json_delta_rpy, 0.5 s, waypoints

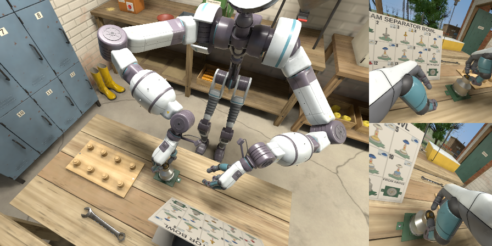R 718 -119 112, 0 -1 -100, 88 -47 0, 15, tips 24 34 133, 26 83 135, 9 54 93. L 679 80 93, -1 -70 -71, -100 1 0, 19, tips 21 -30 153, 22 -85 155, 9 -54 93. Base. Camera 1013 90 899, -56 -23 -79, -40 92 2

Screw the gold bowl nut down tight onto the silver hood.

{"right": {"position": {"x": -0.1, "y": -0.3, "z": -1.0}, "rotation": {"roll": 0.1, "pitch": 0.0, "yaw": -2.7}, "grip": 0.07, "thumb": {"thumb_x": 0.0, "thumb_y": 4.5, "thumb_z": 0.0}, "index": {"index_x": 1.0, "index_y": -5.0, "index_z": 0.0}, "middle": {"middle_x": 0.0, "middle_y": 0.0, "middle_z": 0.2}}, "left": {"position": {"x": 0.4, "y": 0.5, "z": -0.1}, "grip": 0.17, "thumb": {"thumb_x": 0.1, "thumb_y": 0.1, "thumb_z": 0.0}, "index": {"index_x": -0.2, "index_y": 0.3, "index_z": -0.1}, "middle": {"middle_x": 0.0, "middle_y": 0.0, "middle_z": 0.1}}, "base": {"forward": 0.1, "left": 0.1, "turn_left": 0.0}}
